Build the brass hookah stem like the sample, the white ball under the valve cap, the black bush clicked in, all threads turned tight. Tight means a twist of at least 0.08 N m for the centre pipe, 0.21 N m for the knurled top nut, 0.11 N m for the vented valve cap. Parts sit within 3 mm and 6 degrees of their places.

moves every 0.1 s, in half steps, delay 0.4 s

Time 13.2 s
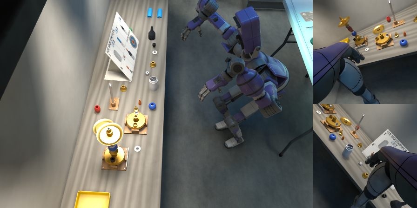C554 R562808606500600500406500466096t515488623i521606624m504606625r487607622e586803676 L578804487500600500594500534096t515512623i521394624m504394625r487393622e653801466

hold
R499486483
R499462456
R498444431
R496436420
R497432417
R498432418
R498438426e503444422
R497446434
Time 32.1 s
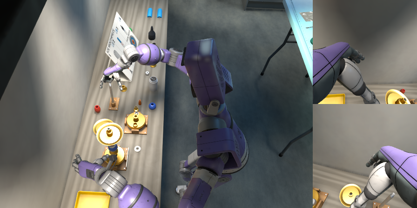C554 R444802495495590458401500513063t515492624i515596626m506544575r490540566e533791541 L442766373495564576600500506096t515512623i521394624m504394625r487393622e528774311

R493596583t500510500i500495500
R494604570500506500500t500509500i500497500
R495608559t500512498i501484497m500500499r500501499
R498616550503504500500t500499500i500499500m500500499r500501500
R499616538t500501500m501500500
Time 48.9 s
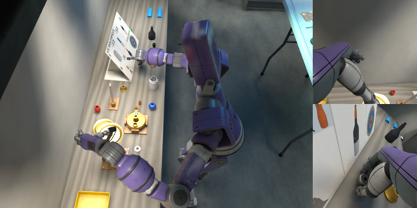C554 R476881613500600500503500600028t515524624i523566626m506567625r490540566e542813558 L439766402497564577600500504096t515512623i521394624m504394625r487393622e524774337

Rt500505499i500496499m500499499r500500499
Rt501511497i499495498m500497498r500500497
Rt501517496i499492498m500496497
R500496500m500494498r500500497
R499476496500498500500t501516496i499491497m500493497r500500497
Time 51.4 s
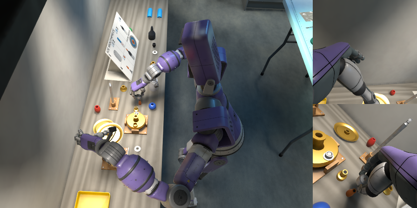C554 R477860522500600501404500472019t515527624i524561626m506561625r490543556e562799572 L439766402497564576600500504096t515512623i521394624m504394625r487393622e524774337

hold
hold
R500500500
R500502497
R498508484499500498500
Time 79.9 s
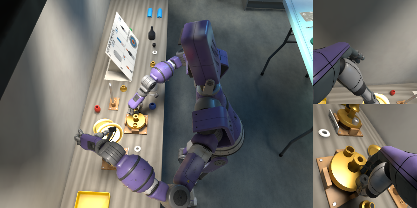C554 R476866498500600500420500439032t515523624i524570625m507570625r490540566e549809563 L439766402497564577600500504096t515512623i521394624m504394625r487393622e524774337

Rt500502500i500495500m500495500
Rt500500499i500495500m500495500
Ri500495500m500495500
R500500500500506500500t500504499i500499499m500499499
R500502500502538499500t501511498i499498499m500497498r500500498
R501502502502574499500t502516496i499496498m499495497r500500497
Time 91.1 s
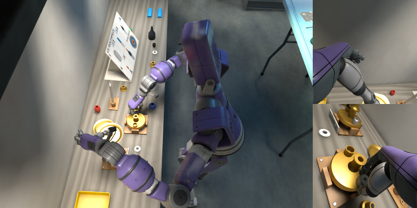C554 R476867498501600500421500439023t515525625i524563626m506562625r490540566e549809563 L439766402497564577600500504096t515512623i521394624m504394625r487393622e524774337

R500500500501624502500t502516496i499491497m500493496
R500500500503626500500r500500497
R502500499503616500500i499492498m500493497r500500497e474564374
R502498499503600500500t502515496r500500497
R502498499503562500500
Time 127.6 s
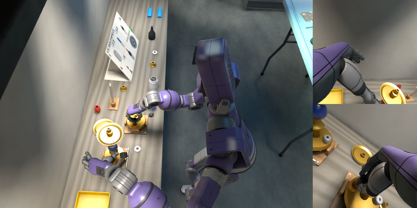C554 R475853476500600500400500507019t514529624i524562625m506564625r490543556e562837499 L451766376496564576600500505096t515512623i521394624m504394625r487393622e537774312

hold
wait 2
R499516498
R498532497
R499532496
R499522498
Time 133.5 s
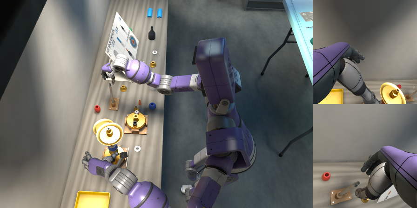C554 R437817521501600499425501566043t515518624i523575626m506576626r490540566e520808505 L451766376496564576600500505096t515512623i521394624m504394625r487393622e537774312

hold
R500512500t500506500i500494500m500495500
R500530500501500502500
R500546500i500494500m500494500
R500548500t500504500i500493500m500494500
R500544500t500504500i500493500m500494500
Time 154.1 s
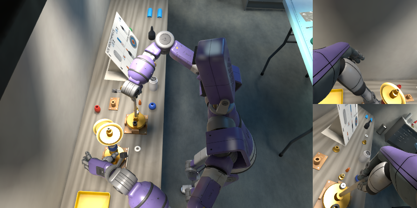C554 R476815488500600499520501598006t515532625i525550626m507556626r490543556e514743517 L451766376496564576600500505096t515512623i521394624m504394625r487393622e537774312

R500498500500396500500t500495500i501521499m500507500r500497506e542486548
R499500498500382500500t500497499i501522496r500497507
R499500498500378500500t500502499i500511499m499501499r500499506e571496572
R500500497500376500500t500504500i499499501r500500504e586528588
R500498497498376501500i499493502
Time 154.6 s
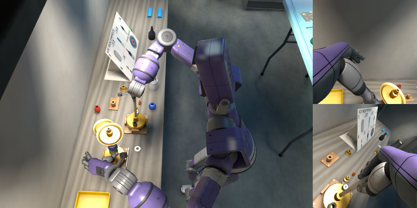C554 R476815488500600499482501598018t515526625i524555626m507562626r490542558e517742521 L451766376497564577600500505096t515512623i521394624m504394625r487393622e537774312

R500500500498382501500r500500502
R499498498498388501500r500500501
R500498497498396501500e566522537
R499500498498408501500
R498500501498416501500
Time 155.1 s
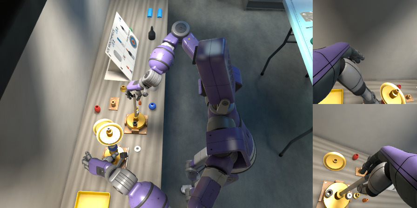C554 R476815487501600500405501530023t515528624i524567625m506565625r490540565e535745540 L451766376496564577600500505096t515512623i521394624m504394625r487393622e537773312

R498498501498420501500
R500498500500422500500e498530504
R500498500500422500500e484542499
R501502502500418500500e472546494
R500502500500404500500
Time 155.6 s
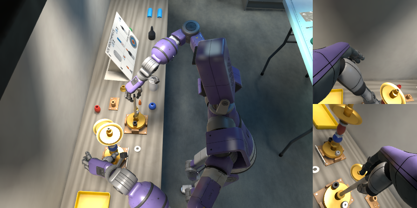C554 R476815487500600501414501449021t515528625i524565625m506565625r490540566e549751549 L451766376496564576600500505096t515512623i521394624m504394625r487393622e536774312

R502502499500388500500
R503498498500380500500
R503500498500378500500
R502500499500396500500
R500500500500418500500
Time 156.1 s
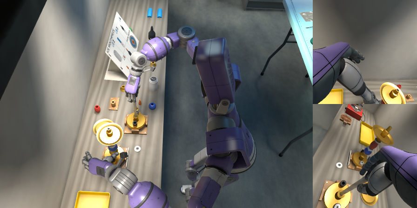C554 R476815487500600501473501404021t515529625i524565625m506565625r490540566e544759548 L451766376496564576600500505096t515512623i521394624m504394625r487393622e536774312

R501500502501454502500
R501500502503482500500
hold
hold
Rt500503500i500497500m500498500
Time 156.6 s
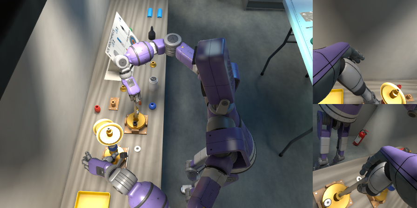C554 R476815486499600499557500418021t515529625i524565625m506565625r490540566e526762536 L451766376496564576600500505096t515512623i521394624m504394625r487393622e536774312

Rt500505500i500495500m500496500
Rt500505500i500495500
Rt500501500i500495500m500496501
Ri500495500m500496501
Ri500495500m500495500
Ri500494500m500494500
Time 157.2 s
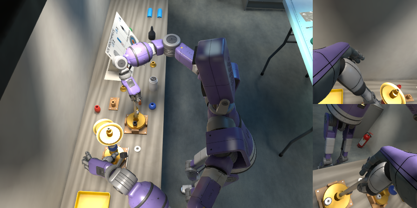C554 R477815487499600500560501420018t515530625i524562626m506563625r490540566e524762534 L451766376496564576600500505096t515512623i521394624m504394625r487393622e536774312

R500500500500504500500i500494500m500494500
R500500500500530500500m500494500
R500500500500560500500t500507498i499498498m500498498e541494534
R498502501500588500500t501513497i499497498m500496497r500501498
R498502501498610501500t502519494i498495497m499494495r500500497
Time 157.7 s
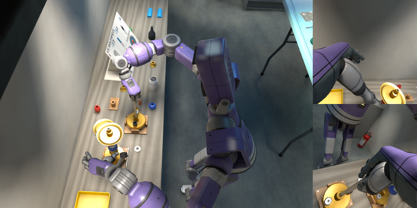C554 R477815487499600500560501420010t515531625i524555626m506556626r490540566e524762534 L451766376496564576600500505096t515512623i521394624m504394625r487393622e536774312

R497500500498616501500t502517495m499492496e585494551
R497500500498614501500i498493497m499490495r500500497
R497500500498604501500r500500497
R497500500498596501500
R498500501498588501500r500500497
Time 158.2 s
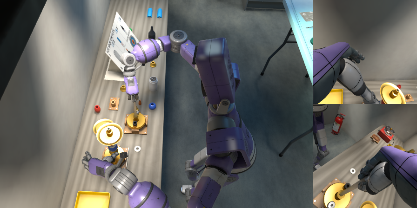C554 R476815487499600502507502400006t515533624i524552625m507556626r490541564e536762543 L451766376497564577600500505096t515512623i521394624m504394625r487393622e537774312

R498500501498588501500
R498500501498590501500
R498500501498592501500r500501498
R497500502500600500500
R498500504500608500500e433486468
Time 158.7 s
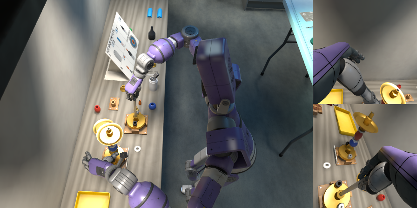C554 R476815486500600501426501432005t515534624i524552625m506556626r490540560e550760550 L451766376497564577600500505096t515512623i521394624m504394625r487393622e537773312

R500500503498616501500m499489495r500501498
R500500503498620501500
R500500503500622500500e402490429
R501502502500626497500e407480422
R501502502500624497500e421452414
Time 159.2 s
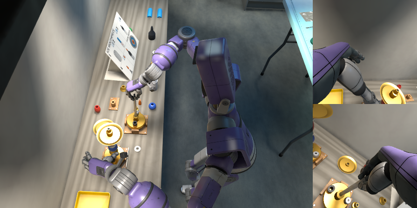C554 R476815487501600500401501511005t515534624i524552625m506556626r490541557e542759547 L451766376496564576600500505096t515512623i521394624m504394625r487393622e537774312

R504502502502620499500e438430414
R504500502502606499500e457430425
R503500500500582500500e473458448
R501500502500546500500
R501500502i499494498r500501500
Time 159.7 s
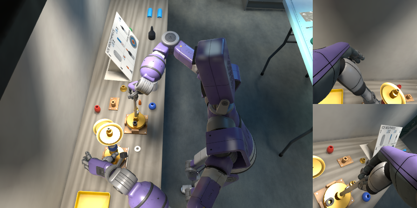C554 R475816487500600498461502592005t515534624i524552625m506555626r490542556e520753529 L451766376497564576600500505096t515512623i521394624m504394625r487393622e536774312

R503500500500502500500t501514496i499495499m499491495
Rt500511497i499497499m500492496
R500500500500500500500
hold
Rt500508498i499497499m499494497
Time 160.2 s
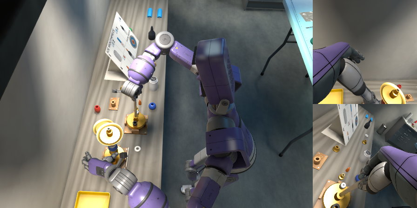C554 R476815488500600499521501598005t515534624i524552625m506555626r490542556e514744518 L451766376497564576600500505096t515512623i521394624m504394625r487393622e536774312

Rt500503499i500499500m499498499
Rt500499500i500501500m499500500
Ri500501500m500501500
R500500500500496500500t500498500i500502500m500502500
R500500500500472500500t500498500i500503500m500503500
R500500500500442500500t499495500i500507500m500508500r500499502
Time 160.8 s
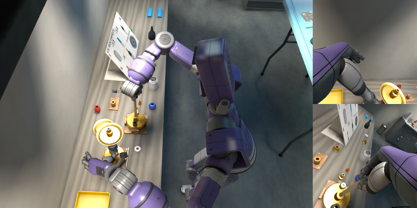C554 R476815488500600499521501598006t516533625i524552626m506555626r490543556e514744518 L451766376496564576600500505096t515512623i521394624m504394625r487393622e536774312

R500500500500410500500t499495500i500512500m500508500r500499505e534484537
R497500500500390500500t499497500i500509500r500497506
R497498500500382500500t500501500r500498507e562494568
R499502498500380500500r500499505e574506577
R500500497498378501500r500500504e590528584
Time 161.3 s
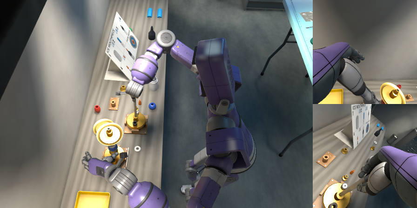C554 R476816488500600499493501600016t516528625i524558625m506561626r490543557e516744520 L451766376497564577600500505096t515512623i521394624m504394625r487393622e536774312

R500498497498378501500
R502500499500384500500
R500502500500390500500
R499500498498400501500
R500500500498410501500
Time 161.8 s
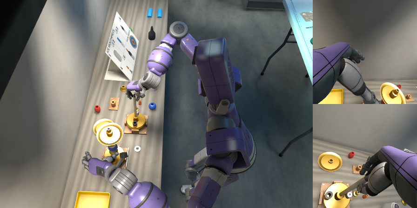C554 R475815487501600500409501542022t515528625i524565625m506565626r490540565e532744537 L451766376496564577600500505096t515512623i521394624m504394625r487393622e537774312

R500500500498418501500
R498498501498418501500e502518503
R498500501500418500500e491534502
R500500500500418500500e476544496
R502500499500408500500e463544488
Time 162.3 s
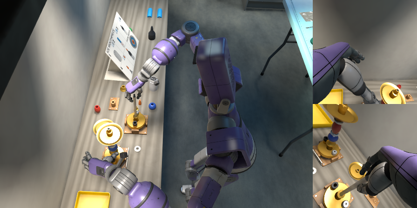C554 R476815486500600501411501455022t515528625i524565625m506565626r490540566e549751549 L451766376496564577600500505096t515512623i521394624m504394625r487393622e537773313

R503500500500394500500
R503500500500384500500
R502498499500378500500
R502500499500388500500
R502500499500408500500e433498448
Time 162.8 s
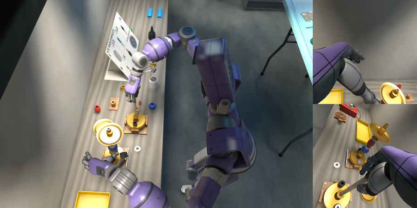C554 R476815487500600501466501406022t515528625i524565625m506565626r490540566e545759548 L451766376496564576600500505096t515512623i521394624m504394625r487393622e537774312

R501500502503438500500
R500498500503470500500
hold
hold
hold
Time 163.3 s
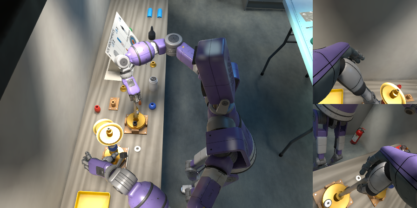C554 R477815486499600499555500416022t515528625i524565625m506565626r490540566e527763537 L451766376496564576600500505096t515512623i521394624m504394625r487393622e537774312

hold
Rt500505500i499496500m500496500
Rt500507500i499495500m500494500
Ri500494500
Rt500501500i500494500m500494500
Rt500500499i500494500m500494500
Ri500494500m500494500
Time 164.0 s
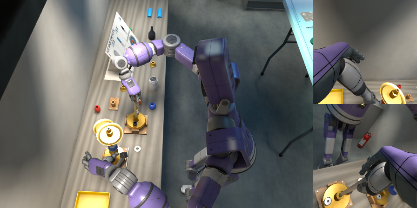C554 R477815486499600500561501420019t515530625i524564626m506563626r490540566e524762534 L451766376496564576600500505096t515512623i521394624m504394625r487393622e537774312

R500502500i500494499m500494499
R500502500500506500500t500506499i500498499m500498499
R500500500500530500500t501512497i499497498m500497497r500500499
R500500500500558500500t501518495i499496498m500495496r500500497
R500500500500590500500t501516495e563496550
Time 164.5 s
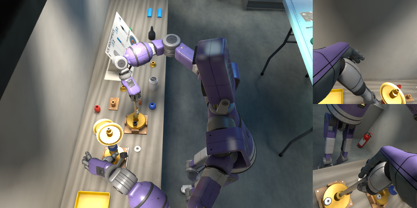C554 R477815487499600500560501420010t515530625i524555626m506555626r490540566e524762534 L451766376496564576600500505096t515512623i521394624m504394625r487393622e537774312

R500500500500610500500t502516495i499495498m499492497r500500497
R500500500498616501500m499491496r500500497
R499500498498616501500e580490542
R499500498498604501500i498495498r500500497
R497500500498594501500
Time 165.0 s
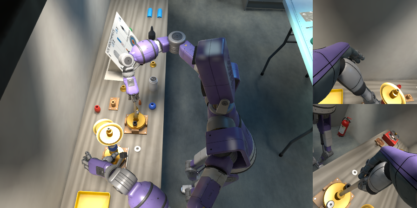C554 R476815487499600501518501402006t515534624i524553625m507555625r490540563e532762540 L451766376497564576600500505096t515512623i521394624m504394625r487393622e536774312

R498500501498590501500r500501497
R498500501498588501500
R498500501498590501500
R498500501500592500500i499494498r500501498
R498500501500598500500
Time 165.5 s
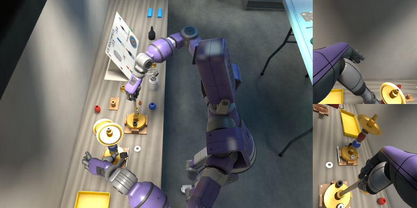C554 R476816487500600501432501427005t515534624i523553625m506555625r490540559e548760550 L451766376497564577600500505096t515512623i521394624m504394625r487393622e537774312

R498500501500608500500
R500500503498618501500e415488455
R500500503498620501500
R500500503500624500500e402490429
R501502502500622497500e409476421
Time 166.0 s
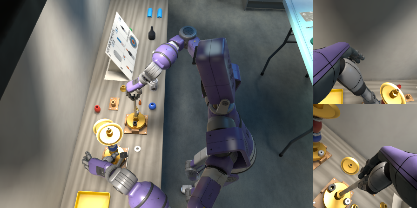C554 R476816487501600500400501501005t515534624i524553625m506555625r490542556e546760549 L451766376496564576600500505096t515512623i521394624m504394625r487393622e537774312

R501502502500624497500e420444413
R502502503502618499500e438424414
R504500502502606499500e457430425
R504500502500582500500e473460448
R501500502500548500500
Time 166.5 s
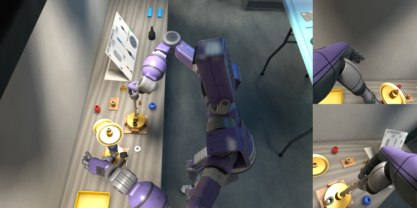C554 R476816487500600498452501588005t516534624i524553625m506555625r490542556e524757533 L451766376496564576600500505096t515512623i521394624m504394625r487393622e537773312

R501500502500518500500
hold
Rt500510497i498497498m500494497r500501500
Rt500507498i499497499m500495498
Rt500503499i500499499m500498499
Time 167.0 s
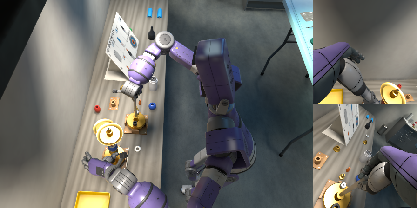C554 R476816488500600499520501598005t516534624i524553625m506554625r490542556e514744518 L451766376497564576600500505096t515512623i521394624m504394625r487393622e536774312

Rt501500500i501500500m500501500r500499500
Rt500499500i500501500
R500500500500494500500t500499500i500502500m500502500
R500500500500470500500t499498500i500503500m500503500
R498500501500442500500t499495499i500508500m500508500r500500502e518484517
R498500501500412500500t499494499i500509500m500508500r500499505
R497500500500390500500t499497500r500499506
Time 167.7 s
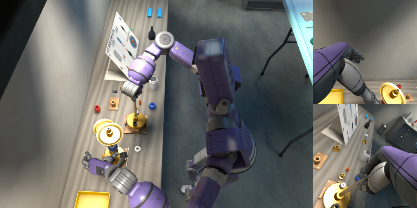C554 R476816488500600499520501598009t516531625i524554625m506556625r490542556e514744518 L451766376496564576600500505096t515512623i521394624m504394625r487393622e536774312

R499502498500382500500t500501500r500499506e561500569
R499498498500378500500r500499505
R500498497500378500500i499501501r500499504
R500498497498378501500
R500500497498382501500r500500501
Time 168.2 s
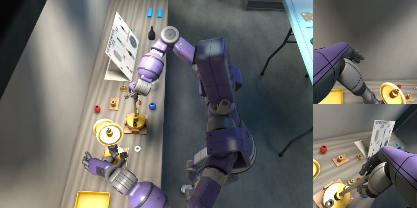C554 R476816487501600499454501589023t515526624i524564625m506564625r490541561e520742525 L451766376497564577600500505096t515512623i521394624m504394625r487393622e537774312

R502500499498390501500
R500500500498402501500
R498500501498412501500
R498500501500420500500
R499498498500420500500e502514503
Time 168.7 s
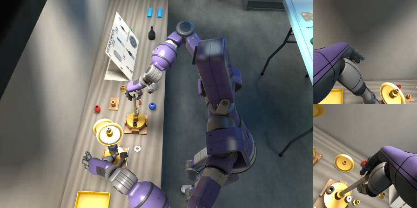C554 R476816487501600501400501503022t515528624i523565626m506565625r490540566e541748544 L451766376496564577600500505096t515512623i521394624m504394625r487393622e536774312

R499498498498420501500e494530502
R500500500498420501500e483542498
R501502502500414500500e467546490
R503500500502398499500
R502502499500386500500
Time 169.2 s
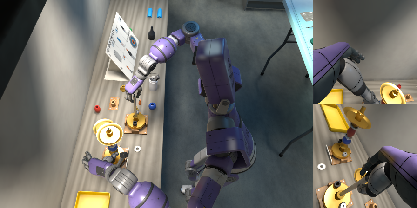C554 R476815486500600501426501433022t515528624i523565626m506565625r490540566e549752549 L451766376496564576600500505096t515512623i521394624m504394625r487393622e537774312

R502498499500378500500
R502500499500386500500
R502498499500404500500e433498448
R503500500501432502500
R501498502503464500500
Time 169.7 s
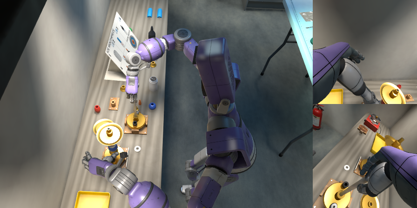C554 R476816487499600500503500400022t515528624i523565626m506565625r490540566e539761545 L451766376496564576600500505096t515512623i521394624m504394625r487393622e537773313

hold
hold
hold
Rt500504501i500494500m500495500
hold
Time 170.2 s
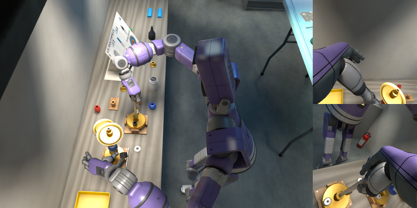C554 R477815487499600500561500420022t515528624i523565626m506565625r490540566e525762535 L451766376496564576600500505096t515512623i521394624m504394625r487393622e537773312

Rt500504500i500494500m500495500
Rt500501500i500493500m500495500
Ri500494500m500495500
Ri500493500m500495500
Ri500495499m500495499
R500500500500506500500t500503499i500497499m500499499
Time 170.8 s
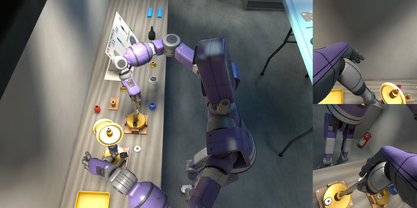C554 R477815487499600500560501420014t515531625i523560626m506560625r490540566e524762534 L451766376496564576600500505096t515512623i521394624m504394625r487393622e537773312

R499500498500530500500t500510497i499496498m500497498
R497502500500558500500t501516495i499495497m500495497r500500497
R500500500500590500500t501516495m499494497e563496550
R500500500498610501500t501512497r500500497
R499500498498614501500i498495499r500500497
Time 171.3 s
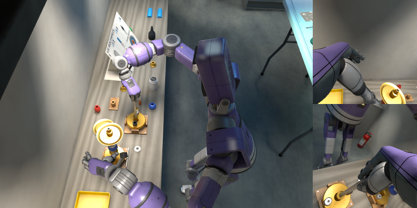C554 R477815487499600500559501420008t515530625i524551626m506555626r490540566e525762534 L451766376496564576600500505096t515512623i521394624m504394625r487393622e537773312

R497500500498612501500t501514496i498495499m500492497r500500497
R497500500498606501500t502515495i498494498m500492496e562486528
R498500501498594501500r500501497
R498500501498590501500m500491496
R498502501497588500500r500501497
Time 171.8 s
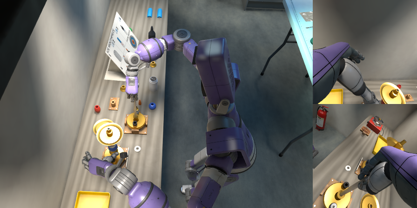C554 R476816487500600501487501401005t515534624i524551625m505555625r490540562e540762546 L451766376497564577600500505096t515512623i521394624m504394625r487393622e536774312

R498500501499588498500
R497500502500592500500
R497502502500600500500r500501499
R498502504500608500500
R500502503500616500500
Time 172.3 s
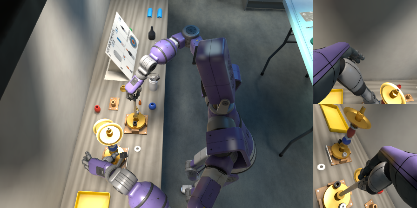C554 R476816486500600500417500445004t515534624i523551625m507556625r490541558e551759550 L451766376497564577600500505096t515512623i521394624m504394625r487393622e537774312

R500502503500624500500e400488438
R500502503500624500500
R501502502500624500500e409482421
R503502500500622497500e425456422
R504502502500620497500e437428415
